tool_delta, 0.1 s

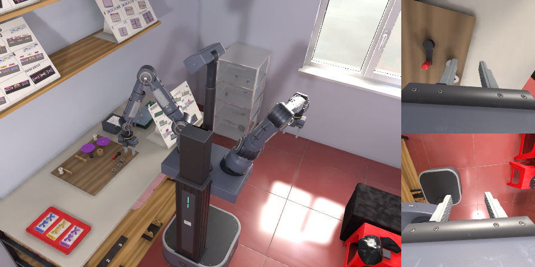R 553 1134 1388, 0 100 0, 89 0 -46, 62. L -377 1360 1437, 0 100 2, 94 0 -34, 41. Base. Camera 1441, 3 64 77, 100 -4 0

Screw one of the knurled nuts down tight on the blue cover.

R500500500 L491486510501500468500 B500500500
